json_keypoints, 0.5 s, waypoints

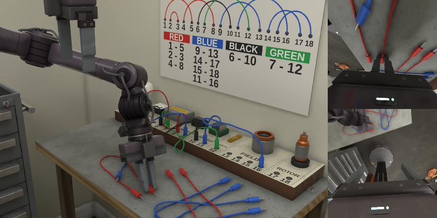R 304 -53 379, 0 0 -100, 0 -100 0, 110. L 489 22 15, -1 -35 -93, 100 -1 0, 11. Base. Camera 106 -675 512, 49 80 -34, 85 -52 0
{"right": {"points": [303.8, -52.7, 498.9, 303.6, 12.3, 378.8, 303.5, -117.7, 378.9]}, "left": {"points": [490.3, 64.9, 127.0, 505.2, 22.1, 14.8, 473.7, 22.5, 14.8]}, "base": [0.0, 0.0, 0.000]}

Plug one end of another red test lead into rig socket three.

{"right": {"points": [303.7, -52.7, 498.9, 303.5, 12.2, 378.9, 303.4, -117.8, 379.0]}, "left": {"points": [489.6, 68.1, 135.5, 499.1, 26.2, 23.0, 478.9, 26.5, 23.0]}}
